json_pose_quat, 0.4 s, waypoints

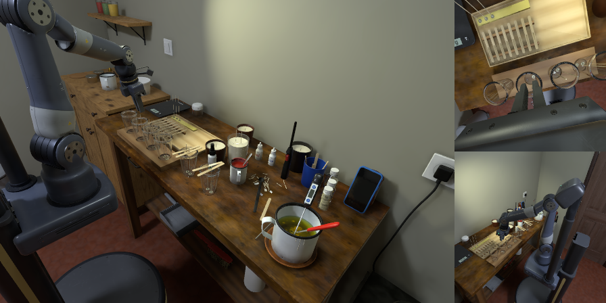R 406 144 173, 20 0 -98, 0 -100 0, 12. Base. Camera -57 -816 618, 61 58 -54, 71 -70 4
{"arm": {"position": [0.406, 0.144, 0.173], "rotation": [0.001, -0.995, 0.002, -0.099], "gripper": 0.012}, "base": [0.000, 0.000, 0.000]}

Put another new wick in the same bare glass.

{"arm": {"position": [0.538, 0.192, 0.185], "rotation": [0.002, -0.995, 0.002, -0.100]}}
